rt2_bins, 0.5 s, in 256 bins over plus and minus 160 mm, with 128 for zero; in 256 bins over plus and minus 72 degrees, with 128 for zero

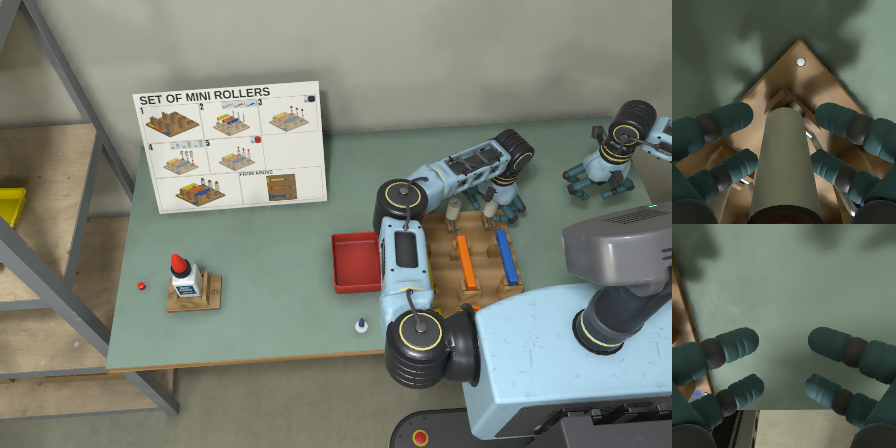R 470 -222 989, 0 0 -100, 0 -100 0, 28, tips 19 -22 109, 19 22 109, -19 22 109, -19 -22 109. L 507 -30 889, 0 0 -100, -71 -70 0, 35, tips 19 26 110, 19 -26 110, -19 -25 110, -19 25 110. Base. Camera -212 357 1992, 54 -2 -84, -7 -100 -2

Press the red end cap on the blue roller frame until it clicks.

0 128 128 128 128 128 128 191 128 128 128 128 128 128 128 128 128 128 128 128 128 128 121 128 128 128 174 128 128 128 128 128 128 128 128 128 128 128 128 128 128 128
